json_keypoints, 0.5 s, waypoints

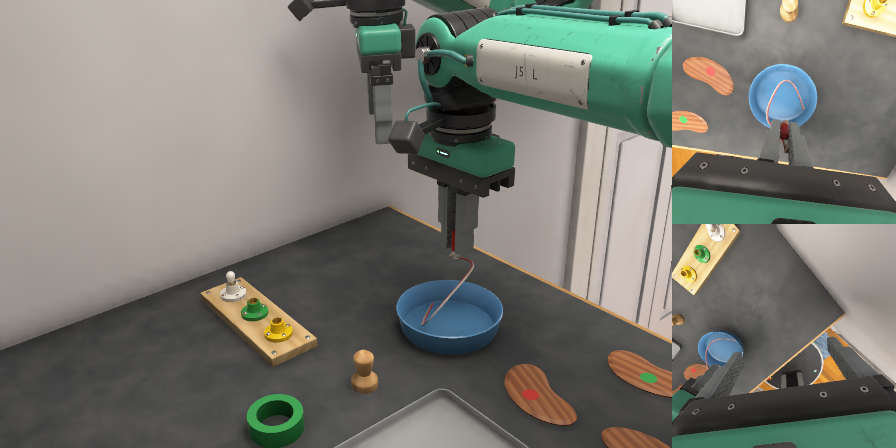R 576 -48 1039, 0 0 -100, 0 -100 0, 110. L 506 125 951, 1 1 -100, 58 -82 0, 11. Camera 633 797 1307, 1 -90 -44, -100 2 -6
{"right": {"points": [575.9, -48.0, 1159.1, 575.6, 16.8, 1039.0, 575.6, -113.2, 1039.3]}, "left": {"points": [505.2, 123.6, 1070.5, 515.5, 112.1, 950.5, 497.5, 137.6, 950.6]}}

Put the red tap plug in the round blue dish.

{"right": {"points": [575.9, -48.2, 1159.0, 575.6, 16.7, 1039.0, 575.6, -113.3, 1039.1]}, "left": {"points": [474.1, 109.3, 1020.7, 505.9, 114.7, 904.3, 489.6, 137.8, 904.3]}}
